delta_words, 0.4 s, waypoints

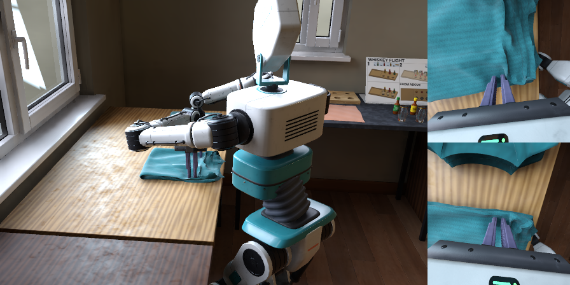R -55 849 1840, 3 100 0, 99 -3 -10, 13. L -73 850 1636, 3 100 0, 100 -3 -9, 13. Base. Camera 1651, 1 39 92, 100 -2 0

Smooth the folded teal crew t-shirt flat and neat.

R right 4 down 3 open 9 L right 3 down 3 tipaway 0 open 10 B500500500
